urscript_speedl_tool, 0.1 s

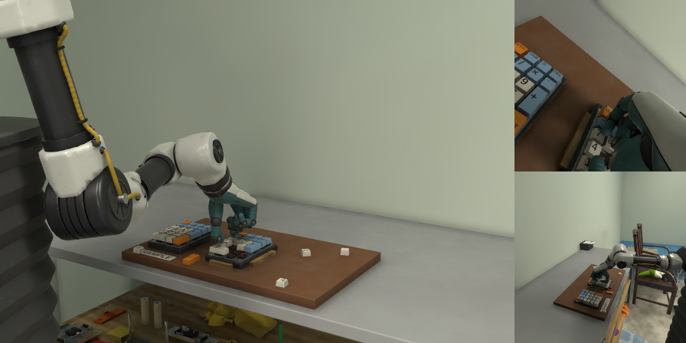R -60 435 1275, 0 100 0, 54 0 84, 14, tips 17 27 106, 17 68 107, 7 43 74, -10 40 66, -21 39 59. Base. Camera 485, 0 22 97, 100 1 0

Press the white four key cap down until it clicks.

speedl(in_tool([0.006, 0.069, 0.002, -0.22, -0.04, 0.00]), a=5)
rq_move(218)
set_thumb([0.000, 0.000, 0.000])
set_index([0.000, 0.000, 0.000])
set_middle([0.000, 0.000, 0.000])
set_ring([0.000, 0.000, 0.000])
set_little([0.000, 0.000, 0.000])
set_base([0.000, 0.000, 0.00])
